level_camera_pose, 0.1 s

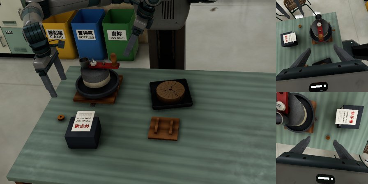R -412 803 1015, 10 100 0, -17 1 -99, 104. L -100 706 1131, -45 89 8, 18 0 98, 103. Base. Camera 961, -6 65 76, 100 9 0
R397701504510600500483501401104 L475677533455589508518500598103 B500500500

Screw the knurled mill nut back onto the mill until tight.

R393713495501600500483500401104 L475677533456589508518500598103
